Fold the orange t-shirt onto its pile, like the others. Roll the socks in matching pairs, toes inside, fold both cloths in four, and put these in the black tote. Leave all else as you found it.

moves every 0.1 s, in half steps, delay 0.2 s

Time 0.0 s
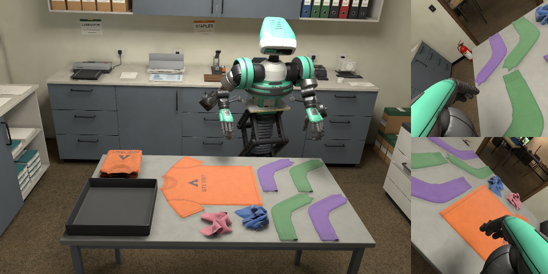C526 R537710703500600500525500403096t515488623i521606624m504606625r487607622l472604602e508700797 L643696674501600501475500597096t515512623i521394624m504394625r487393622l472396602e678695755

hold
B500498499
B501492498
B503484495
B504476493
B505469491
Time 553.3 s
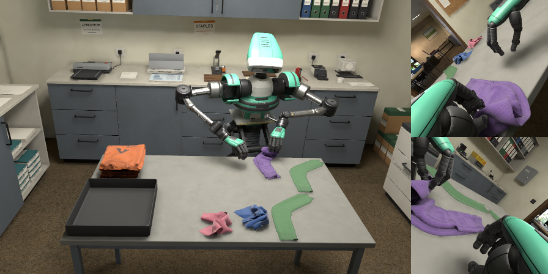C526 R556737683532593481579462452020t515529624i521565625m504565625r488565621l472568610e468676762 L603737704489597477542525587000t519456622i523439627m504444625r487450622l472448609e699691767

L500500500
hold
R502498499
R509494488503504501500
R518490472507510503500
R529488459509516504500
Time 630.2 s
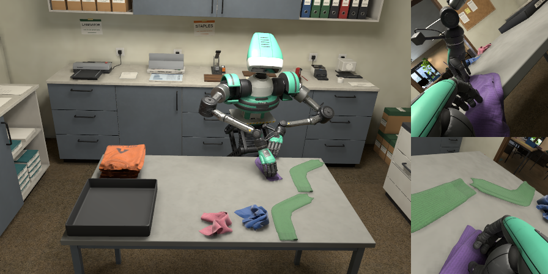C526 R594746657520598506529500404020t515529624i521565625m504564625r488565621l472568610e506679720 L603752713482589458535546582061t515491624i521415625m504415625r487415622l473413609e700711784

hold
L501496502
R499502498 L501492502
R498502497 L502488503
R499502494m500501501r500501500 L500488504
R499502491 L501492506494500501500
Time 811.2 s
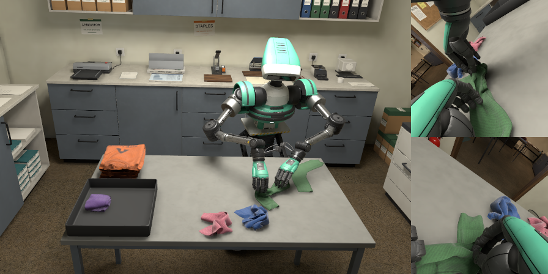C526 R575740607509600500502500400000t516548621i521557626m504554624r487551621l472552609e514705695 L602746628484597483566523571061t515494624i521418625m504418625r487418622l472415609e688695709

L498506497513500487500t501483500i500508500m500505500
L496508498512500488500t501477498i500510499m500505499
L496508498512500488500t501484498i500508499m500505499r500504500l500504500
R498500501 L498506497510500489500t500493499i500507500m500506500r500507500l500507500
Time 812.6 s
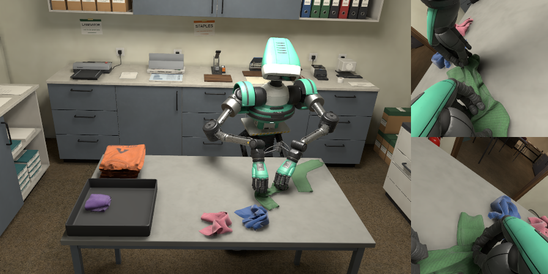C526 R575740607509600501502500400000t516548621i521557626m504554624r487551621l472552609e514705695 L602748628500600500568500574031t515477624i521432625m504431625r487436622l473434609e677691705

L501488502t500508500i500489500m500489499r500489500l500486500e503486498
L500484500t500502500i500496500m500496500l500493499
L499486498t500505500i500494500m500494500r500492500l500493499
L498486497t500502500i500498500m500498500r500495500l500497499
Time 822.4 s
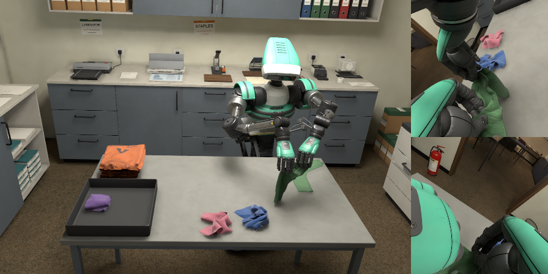C526 R598705596509600500502500400000t516548621i521557626m504554624r487551621l472552609e540691678 L619706610500600500568500574000t518456621i522440625m504443625r487446622l472444609e670671702

hold
hold
hold
hold
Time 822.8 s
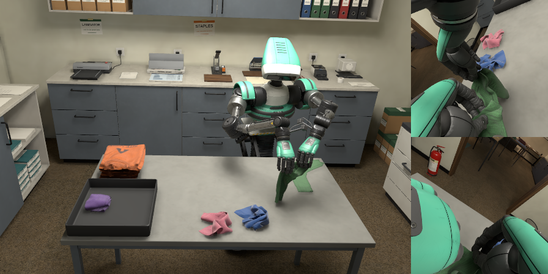C526 R598705596509600500502500400000t516548621i521557626m504554624r487551621l472552609e540691678 L619706610500600500568500574000t518456621i522440625m504443625r487446622l472444609e670671702

hold
hold
hold
hold
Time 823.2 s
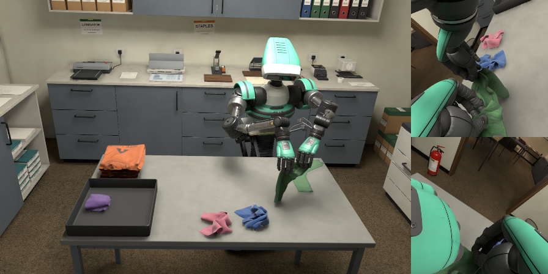C526 R598705596509600500502500400000t516548621i521557626m504554624r487551621l472552609e540691678 L619706610500600500568500574000t518456621i522440625m504443625r487446622l472444609e670671702

hold
hold
hold
hold
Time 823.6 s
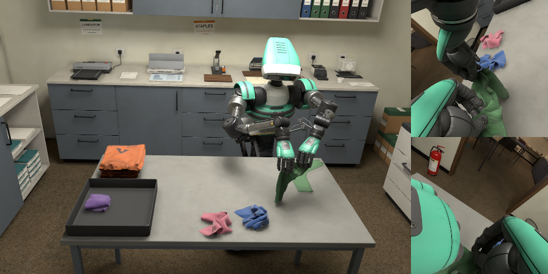C526 R598705596509600500502500400000t516548621i521557626m504554624r487551621l472552609e540691678 L619706610500600500568500574000t518456621i522440625m504443625r487446622l472444609e670671702

hold
B498504500
B493514500
B488525500
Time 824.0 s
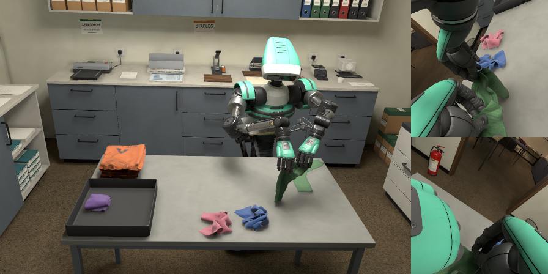C526 R598705596509600500502500400000t516548621i521557626m504554624r487551621l472552609e540691678 L619706610500600500568500574000t518456621i522440625m504443625r487446622l472444609e670671702

B483535500
B479542500
B478545500
B478545500
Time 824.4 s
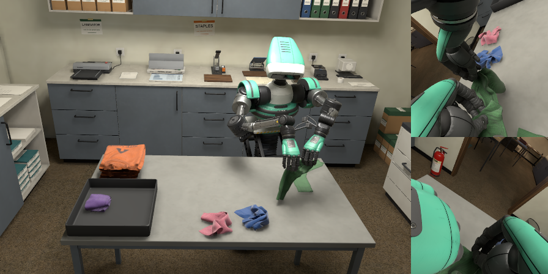C526 R608705604509600501502500400000t516548621i521557626m504554624r487551621l472552609e548691685 L629706618501600500568499574000t518456621i522440625m504443625r487446622l472444609e678671708

B480542500
B482536499
B487527499
B492516500
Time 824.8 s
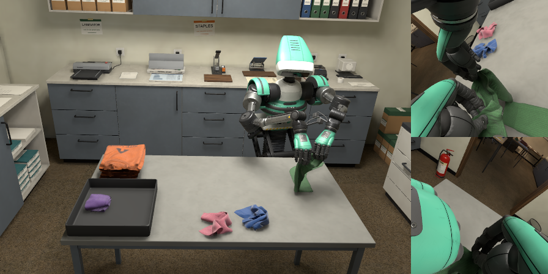C526 R625705618509600500502500400000t516548621i521557626m504554624r487551621l472552609e565691698 L645706632500600500568500574000t518456621i522440625m504443625r487446622l472444609e695671722

R493502497
hold
hold
hold
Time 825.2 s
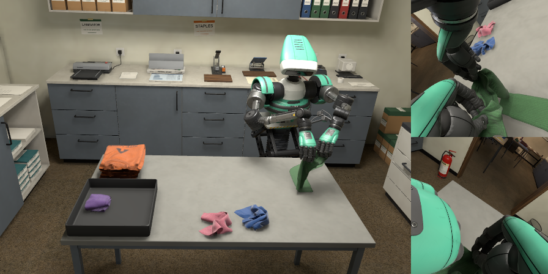C526 R629705622509600500502500400000t516548621i521557626m504554624r487551621l472552609e571691704 L650706636500600500568500574000t518456621i522440625m504443625r487446622l472444609e701671728

hold
hold
hold
hold
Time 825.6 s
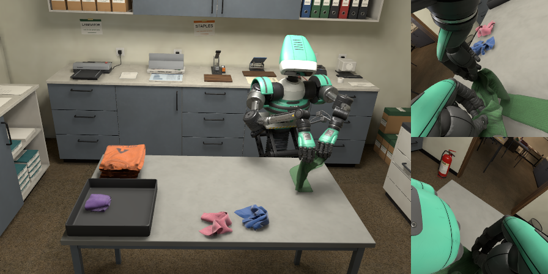C526 R629705622509600500502500400000t516548621i521557626m504554624r487551621l472552609e571691704 L650706636500600500568500574000t518456621i522440625m504443625r487446622l472444609e701671727

hold
hold
hold
hold
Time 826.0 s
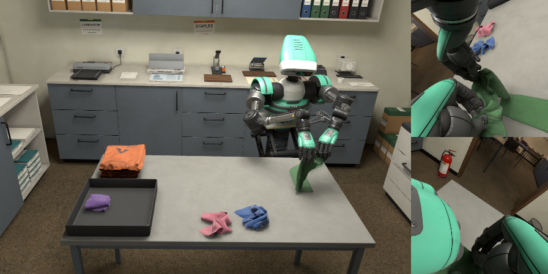C526 R629705622509600500502500400000t516548621i521557626m504554624r487551621l472552609e571691704 L650706636500600500568500574000t518456621i522440625m504443625r487446622l472444609e701671728

hold
hold
hold
hold
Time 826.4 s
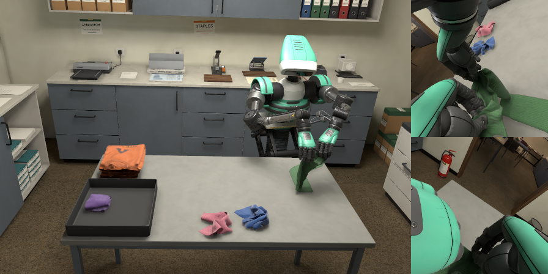C526 R629705622509600500502500400000t516548621i521557626m504554624r487551621l472552609e571691704 L650706636500600500568500574000t518456621i522440625m504443625r487446622l472444609e701671728

hold
hold
hold
hold
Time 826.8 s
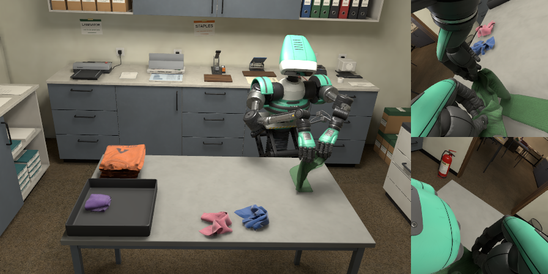C526 R629705622509600500502500400000t516548621i521557626m504554624r487551621l472552609e571691704 L650706636500600500568500574000t518456621i522440625m504443625r487446622l472444609e701671728

hold
R504500488497500499500 L506500487496500505500
R512500474493500500500 L512498474491500508500
R517500463491500501500 L517500463487500513500
R518500461488500500500 L520498460483500515500
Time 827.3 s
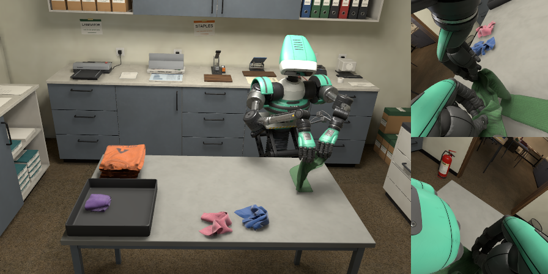C526 R629705621509600500502499400000t516548621i521557626m504554624r487551621l472552609e572691704 L650706635499600499568502574000t518456621i522440625m504443625r487446622l472444609e701671728

R516502469486500499500 L519500465482500516500
R511504479487500501500 L513500476482498516500
R505508490491500501500 L507502489487498513500
R502512496494500499500 L502508499493500507500e526514505
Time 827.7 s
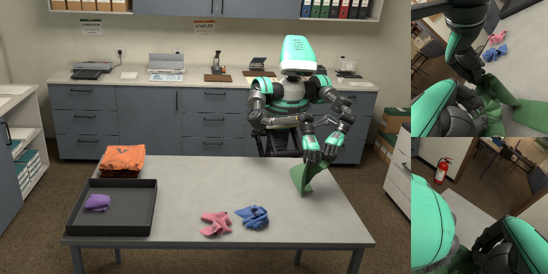C526 R633706612509599491502490400000t516548621i521557626m504554624r487551621l472552609e577690703 L654706626487598486567519572000t518456621i522440625m504443625r487446622l472444609e702675728

R499518503 L499518503e518510506
R499522506 L500526504i498518493
R499524510 L499526510
R499528517503500501500 L500526519503500498500l500501500
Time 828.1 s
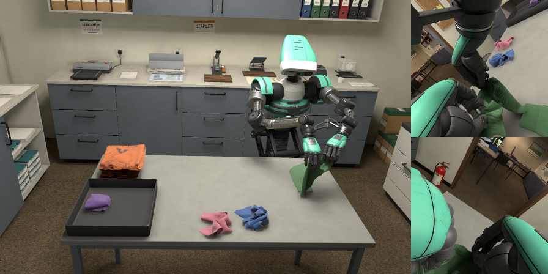C526 R634708611509599488502487401000t516548621i521557626m504554624r487551621l472552609e576692703 L654708625483597481565525572000t518455621i522440625m504443625r487446622l472444609e706677728

R500528526 L500526526505500497500
R500528535503500501500 L498528534505500497500t501480490m500507497
R499528540 L496528540504500495500
R497526542503500501500 L498528543504500495500r500501500
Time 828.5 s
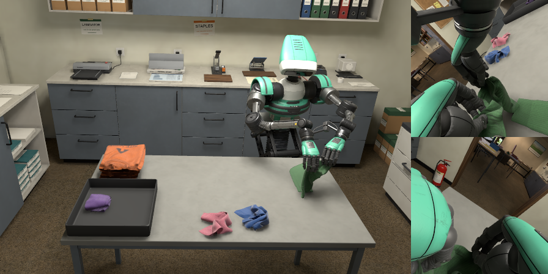C526 R634714615509599488502488401000t516548621i521557626m504554624r487551621l472552609e573695705 L654714628484597483566523572000t518455621i522440626m504443625r487446622l472445609e710681730

R497528542504500500500 L498530543505500497500m501507497
R498528539504500500500 L499528540505500497500
R500530538e477514512 L499528536505502497500e525504510
R499528536503500501500 L498528534505502497500
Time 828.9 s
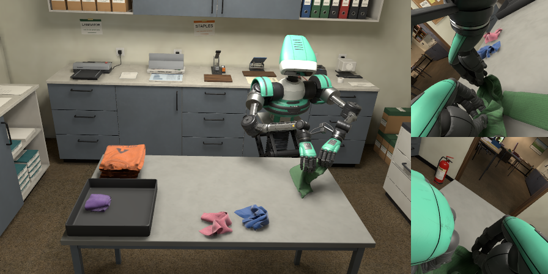C526 R633720624509599490502490401000t516548621i521557626m504554624r487551621l472552609e568701708 L654721637487598486566519573000t518455621i522440626m504444624r487447622l472445609e719684733

R498528534504500500500 L498526534505500497500
R498528534 L499528536507500496500
R500528535504498500500 L499528536506500494500
R500528535 L498526534504500495500
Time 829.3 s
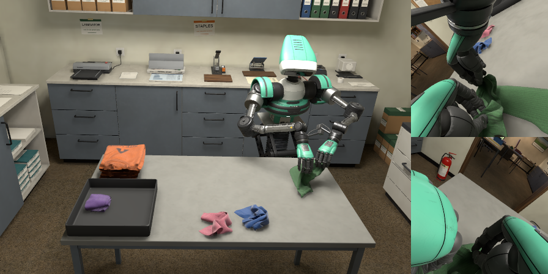C526 R633728632509599493502493400000t516548621i521557626m504554624r487551621l472552609e562705712 L653727646490599490567514573000t518455621i522440626m504444624r487447622l472445609e725686736

R499528533503500501500 L497522533505500497500
R498526532503500501500 L498522532505500497500
R498524532504500500500 L498520532504500495500
R498522532504500500500 L500520531504500495500
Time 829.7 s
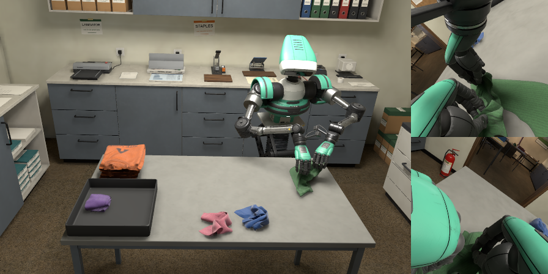C526 R633733639509599495503494400000t516548621i521557626m504554624r487551621l472552609e560707714 L653732652493599493567510574000t518455621i522440626m504444624r487447622l472445609e728687737

R499522529 L497518530507500496500
R499522529503500501500 L497518530507500496500
R499520529504500500500 L498514527506500494500
R500518526504500500500 L500512526504500495500
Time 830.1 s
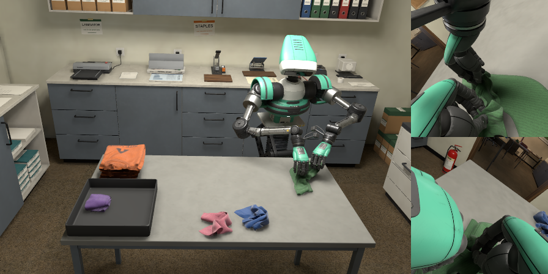C526 R633738645509600497503497400000t516548621i521557626m504554624r487551621l472552609e557710717 L653737659496600496567505574000t518456621i522440626m504444624r487447622l472445609e730688739

R498514520503500501500 L499510522503502498500e507494503
R499510514 L499508514503502498500
Lt500479490
R499502503 L499500503
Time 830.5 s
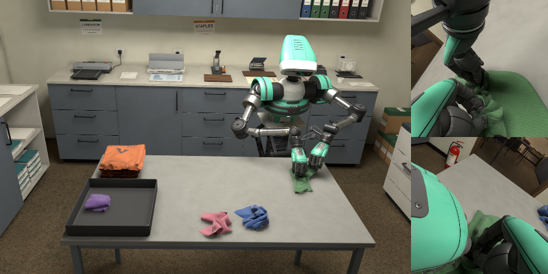C526 R633742651509600499503499400000t516548621i521557626m504554624r487551621l472552609e555712720 L653740665499600500568501574000t518456621i522440626m504444624r487447622l472445609e732688740

Li498519493
Lm500507497r500501500l500501500
R500496500 L500498500
R501490494500502500500 L500494496498500501500t501478489m501508497
R500482488 L500486488497502502500
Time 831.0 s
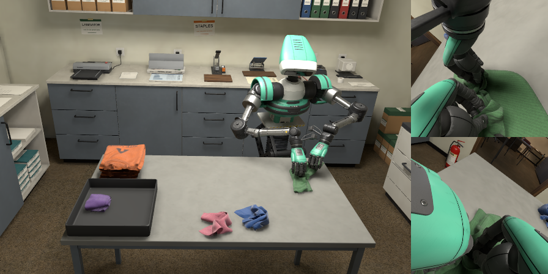C526 R633743652509600500503499400000t516548621i521557626m504554624r487551621l472552609e555712720 L653740666500600500568500574000t518456622i522440626m504444625r487448622l472446609e732688740

R500474481498504501500 L502478480497504502500i497520492
R503468477497506499500 L503474477496504505500l500501500
R503464475497506499500e511482484 L501472476496504505500
R500464474496504500500 L500472474496504505500t501478489
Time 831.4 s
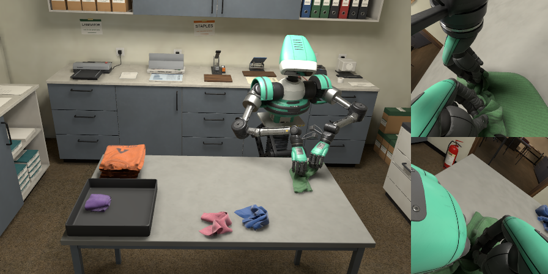C526 R632740649508600499501499400000t516548621i521557626m504554624r487551621l472552609e556711718 L653738663499600498569502573000t518456622i522440626m505444625r487448622l472446609e731687739

R500464474496504500500 L501468471496506505500
R499466472497506499500 L502470473495506503500
R503464470497506499500 L501466471495502503500r500501500
R502462468497508502500 L503466470496500505500
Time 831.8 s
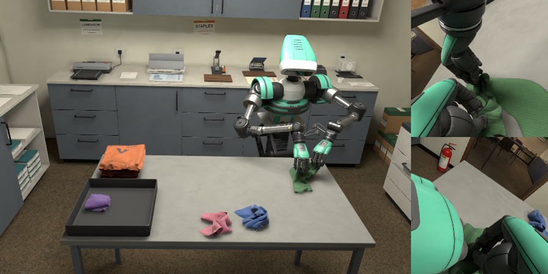C526 R633732644508600496497497400000t516548621i521557626m504554624r487551621l472552609e559707715 L653732657495600496571506570000t517455622i519440626m505444625r487448622l472447609e729686738

R502460468497508502500 L503464467496500505500
R501460467497508499500 L502462466495500503500
R502462466497508499500 L502460466495500503500
R502462466496508500500 L502460466496500505500
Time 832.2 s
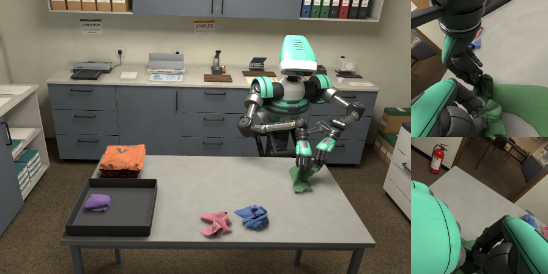C526 R633724637508600494492495400000t516548621i521557626m504554624r487551621l472552609e564704711 L653725650492599493572511569000t517455622i519440626m505444625r487449622l472447609e726684736

R505464466496508500500 L504464465
R504466465497508499500 L504466465497500502500
R503470467498508501500 L503470467495500503500
R503474470497508502500 L505472469495500503500
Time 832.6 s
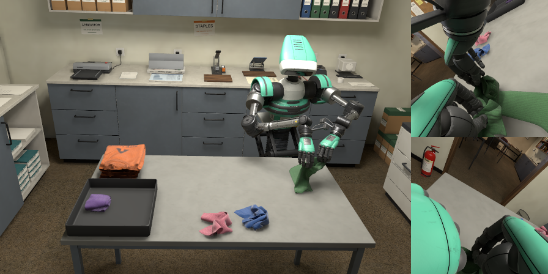C526 R634716629507599491486493401000t516548621i521557626m504554624r487551621l472552609e570700707 L654716643489599490572514568000t517455622i519440626m505444625r487449622l472447609e721682733

R505476474496510500500 L507476472495500503500
R508478474496510500500 L508478474494500506500
R508480474496510500500 L508482474494498506500m500508496
R509482476496510500500 L508482474496498505500
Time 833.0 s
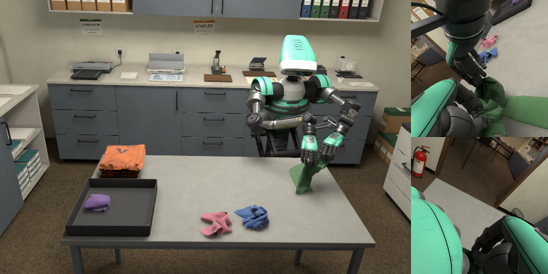C526 R634711622506599489480491402000t516548621i521557626m504554624r487551621l472552609e576695705 L655711636487598487571518568000t517455622i519440626m505444625r487449622l472447609e716679731

R510484478496510500500 L509484476495500503500
R510486478497510502500 L511486479495500503500
R508490483498508501500 L509490485495500503500
R508494490497506499500 L507494489
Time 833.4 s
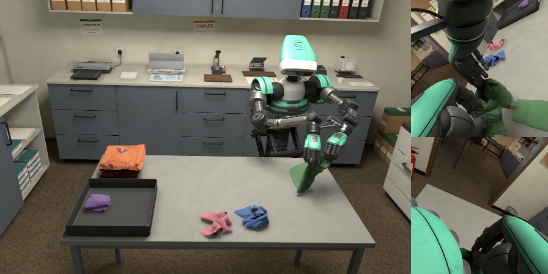C526 R636707617505599486473488404000t516548621i521557626m504554624r487551621l472552609e582691703 L656707630483597484570523567000t517455622i519440626m504444625r487449622l472447609e712678730

hold
R500498500
L500498500
hold
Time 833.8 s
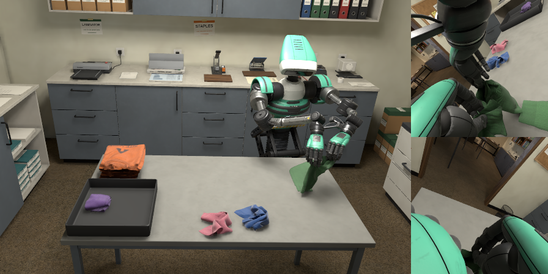C526 R637706614504599485469487406000t516548621i521557626m504554624r487551621l472552609e586689702 L658706627482597482570526566000t517455622i519440626m504444625r487449622l472447609e710677729

hold
L499498503501500502500
hold
L500500500
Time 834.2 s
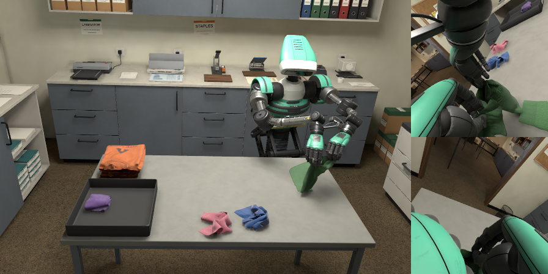C526 R637705614504599485469487406000t516548621i521557626m504554624r487551621l472552609e586689702 L658706627482597482570525567000t517455622i519440626m504444625r487449622l472447609e709677729

hold
hold
hold
hold
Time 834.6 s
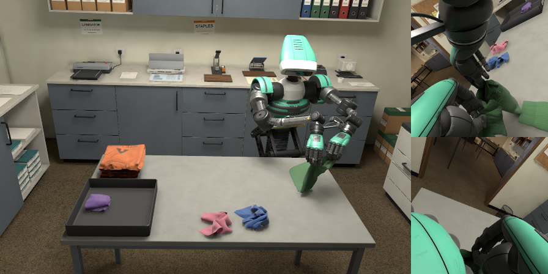C526 R637705614504599485469487406000t516548621i521557626m504554624r487551621l472552609e586689702 L658706627481597483570526567000t517455622i519440626m504444625r487449622l472447609e709677729

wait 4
R502506496 L502506496
R505512492 L505512492
R506518491 L507518493
R509520495 L507520496
R507518503 L507518503501500497500
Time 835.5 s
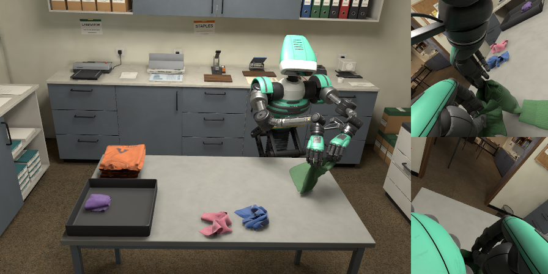C526 R638707613504599485469487406000t516548621i521557626m504554624r487551621l472552609e587689702 L658707626481597483570526567000t517455622i519440626m504444625r487449622l472447609e708678729

R502514515503500501500 L503514512502500496500
R501512528504500500500e482510502 L501510525504500495500e536504509
R500510538 L500510538504500495500e548504513
R499510540503500498500 L500510542504500495500
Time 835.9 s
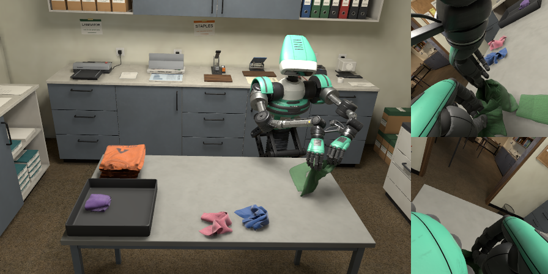C526 R639711614504599486469488406000t516548621i521557626m504554624r487551621l472552609e587691703 L659711628483597484570524567000t517455622i519440626m504444625r487449622l472447609e709679729

R499510540 L498514543505500497500
R497520537504498500500 L496520540507500496500
R495524534 L496524535507500496500
R495528534504498500500 L494528532504500495500
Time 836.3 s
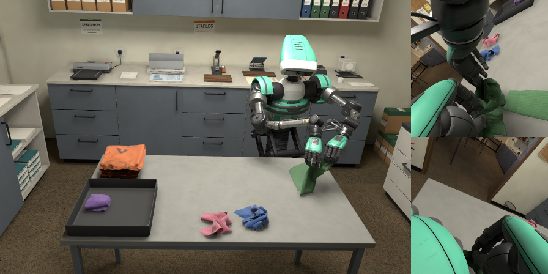C526 R639714623505599488469490406000t516548621i521557626m504554624r487550621l472552609e582695704 L660714637486598487571519568000t517455622i519440626m504444625r487449622l472447609e719681732

R492532533503498498500 L492532533504500495500
R492532533503496498500 L492532533504500495500
R492532533 L490530534505502497500
R492532533504496500500 L490532534505502497500
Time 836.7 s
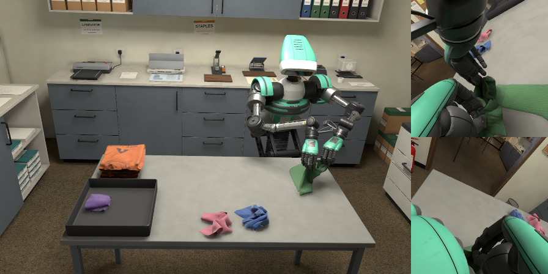C526 R638721631507599490471493405000t516548621i521557626m504554624r487551621l472552609e575702707 L658721645490599490572514569000t517455622i519440626m504444625r487449622l472447609e725684735

R492534533504496500500 L491532531505500497500e515506509
R492532533504496500500 L493530530504500495500e514502508
R491532531503496501500 L491528531504500495500e511504507
R493530530502496499500 L491528531504500495500e511506507
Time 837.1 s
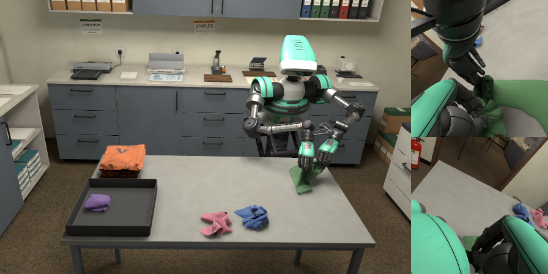C526 R636728637507599493473495404000t516548621i521557626m504554624r487551621l472552609e571705710 L657728651493599493572510569000t517455622i519440626m504444625r487449622l472447609e727686737

R493530530503496498500 L491528531505500497500e509506506
R493528530504496500500 L493526530505500497500
R492526529503496501500 L493520530504500495500
R492526529503494501500 L493522530
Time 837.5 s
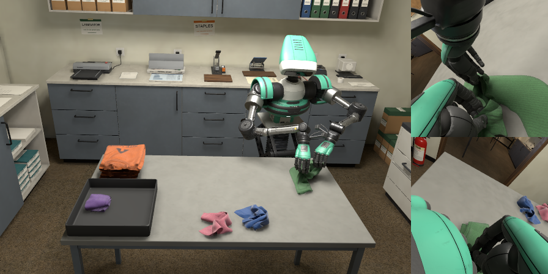C526 R635734644508600495476497403000t516548621i521557626m504554624r487551621l472552609e566709713 L655734658496600496572506569000t517455622i519440626m504444625r487449622l472447609e730687738

R493524528 L493520528503500498500
R495522526502496499500e478504511 L494518525503500498500
R494522525502496499500 L494516525502500496500
R495516519502496499500 L495512519502500496500
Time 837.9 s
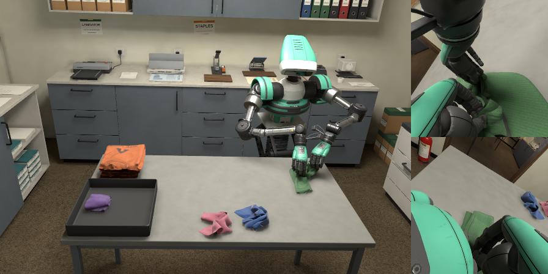C526 R633741651508600497480498402000t516548621i521557626m504554624r487551621l472552609e561712717 L653739664498600499572502569000t517455622i519440626m504444625r487449622l472447609e732688740

R497512514 L497508514
L498504508502500499500
hold
L500498500
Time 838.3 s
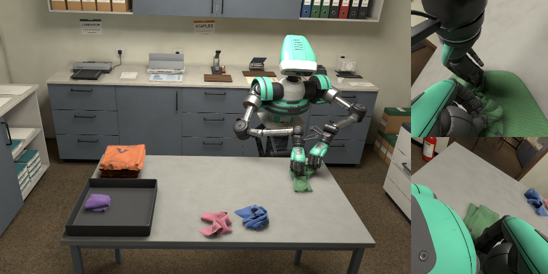C526 R632743654509600498482499402000t516548621i521557626m504554624r487551621l472552609e558713719 L653741668500600500572500569000t517455622i519440626m504445625r487449622l472447609e733689741

hold
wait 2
R501504506504496500500 L500502504
R502510508507494500500 L501506509
R502514508509492499500 L503508512
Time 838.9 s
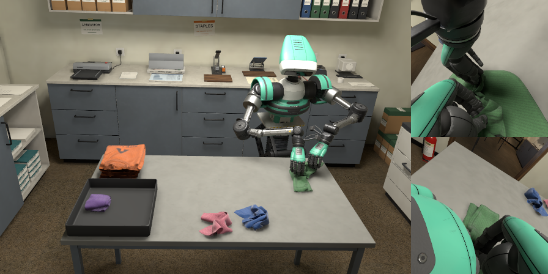C526 R633743654509600498482500402000t516548621i521557626m504554624r487551621l472552609e558713719 L653741668500600500572500569000t517455622i519440626m504445625r487449622l472447609e733689741

R502512511511490498500t502520490 L501506513
R500506512513490499500t501513494i499487495m500496498r500502500l500502500 L501504513500502500500
R501502509513492499500t500498500i500495498m500501500r500506500l500505500 L502502511
R501500506511494498500t499485503i500503499m500507501r500511500l500508500 L502500508500502500500
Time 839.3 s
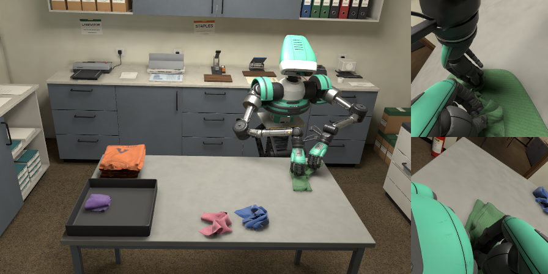C526 R633746656509599506489507401000t516548621i521557626m504554624r487550621l472553609e558713719 L653742670500600500572500569000t517455622i519440626m504445625r487449622l472447609e734690742

R500500504511494498500t499486503i500500499m500504501r500507501 L502500508500504500500
R499498506512494500500t499481503i499506500m500509501r500509501l500508500 L501498509
R499498506512494500500t500493501m500506501r500503500l501505500 L499498510500504500500
R500498507510494501500t500492500i499511500m500512500r500508500l501508500 L500500512500504500500
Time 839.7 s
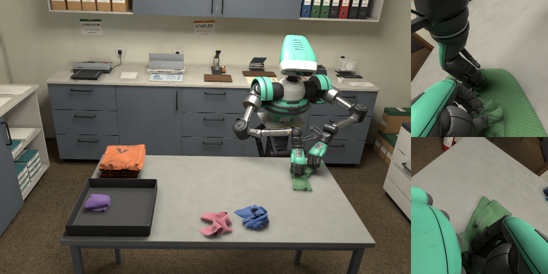C526 R633746658510599514493515401006t515538623i521559625m504558625r487559621l472560609e558713719 L654743672500600500574500567000t517455622i519440626m504445625r487449622l472447609e735690743

R500498507509494499500t500499500i500506500m500507501r500503500l500504500 L501502513500506500500
R500498507509494499500t500494501i500510500m500512501r500507500l500508500 L503502517500508500500
R497496507509494499500t500496500m500508501r500504500l500504500 L503500520500508500500
R499496506507494500500t500491500i500512500m501513500r500509500l500508500 L501502521500508500500
